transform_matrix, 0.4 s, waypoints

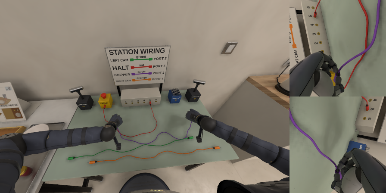R 486 -396 55, 40 -64 -65, 69 68 -25, 3, tips 18 34 106, 18 58 108, 6 45 63, -10 43 56, -22 42 51. L 488 186 54, 43 58 -69, -69 70 17, 3, tips 18 -34 106, 19 -58 108, 7 -45 63, -10 -43 56, -22 -41 51. Base. Camera 131 -7 662, 70 -6 -71, -8 -100 0
right matrix: -0.605 0.689 0.398 0.486 0.350 0.680 -0.645 -0.396 -0.715 -0.251 -0.653 0.055; gripper: 0.003; thumb: 0.018 0.034 0.106; index: 0.018 0.058 0.108; middle: 0.006 0.045 0.063; ring: -0.010 0.043 0.056; little: -0.022 0.042 0.051
left matrix: -0.582 -0.692 0.427 0.488 -0.407 0.703 0.583 0.186 -0.704 0.166 -0.691 0.054; gripper: 0.003; thumb: 0.018 -0.034 0.106; index: 0.019 -0.058 0.108; middle: 0.007 -0.045 0.063; ring: -0.010 -0.043 0.056; little: -0.022 -0.041 0.051
base: 0.000 0.000 0.000

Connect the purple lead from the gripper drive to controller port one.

right matrix: -0.723 0.449 0.525 0.532 0.113 0.827 -0.551 -0.361 -0.681 -0.340 -0.648 0.056; gripper: 0.000; thumb: 0.018 0.044 0.101; index: 0.020 0.047 0.102; ring: -0.010 0.042 0.056
left matrix: -0.702 -0.454 0.549 0.533 -0.190 0.862 0.471 0.145 -0.687 0.226 -0.691 0.054; gripper: 0.000; thumb: 0.019 -0.045 0.101; index: 0.021 -0.047 0.102; ring: -0.010 -0.044 0.055; little: -0.021 -0.041 0.051
